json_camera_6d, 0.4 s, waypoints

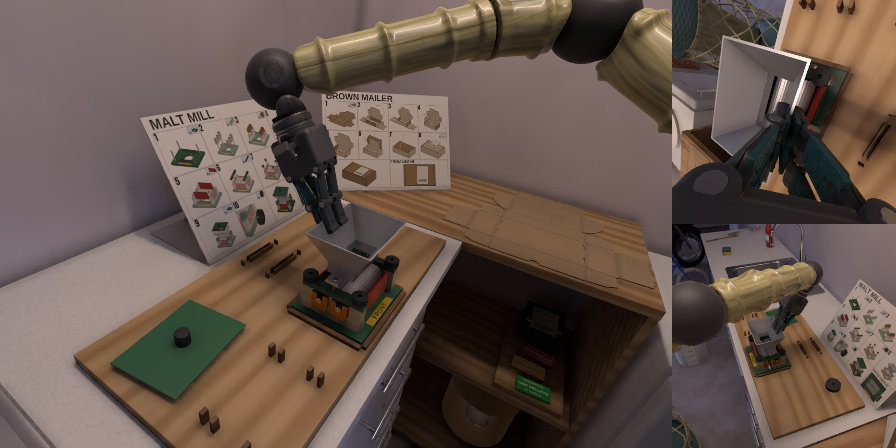R -7 -7 586, 36 90 22, -78 17 61, 2. Base. Camera 1363, 9 -86 -50
{"arm": {"position": [-0.007, -0.007, 0.586], "rotation": [-0.511, 0.392, -0.765, -0.778, 0.166, 0.606], "gripper": 0.002}, "base": [0.000, 0.000, 0.000]}

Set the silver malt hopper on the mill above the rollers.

{"arm": {"position": [-0.009, 0.007, 0.594], "rotation": [-0.512, 0.398, -0.761, -0.770, 0.181, 0.612], "gripper": 0.000}, "base": [0.000, 0.000, 0.000]}
